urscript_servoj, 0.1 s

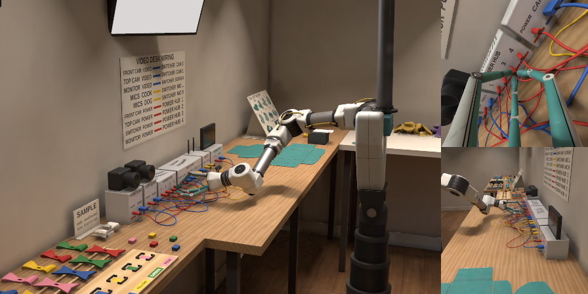R joints 84 24 -124 92 -8 -65 -58, 785 -22 40, 95 5 -31, -31 -2 -95, 7, tips 0 -11 200, 8 8 201, -6 4 200. Torso joints 343. Base. Camera -151 1937 717, 35 -91 -22, -93 -36 0
servoj([1.4586, 0.4203, -2.1647, 1.6126, -0.1364, -1.1339, -1.0042])
rq_move(245)
set_thumb([0.000, -0.011, 0.200])
set_index([0.008, 0.008, 0.201])
set_middle([-0.006, 0.004, 0.200])
set_torso([0.343])
set_base([0.000, 0.000, 0.0000])

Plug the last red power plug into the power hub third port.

servoj([1.4602, 0.4206, -2.1632, 1.6052, -0.1369, -1.1274, -1.0044])
rq_move(255)
set_thumb([0.000, -0.006, 0.198])
set_index([0.005, 0.008, 0.200])
set_middle([-0.001, -0.002, 0.197])
set_base([0.000, 0.000, 0.0001])
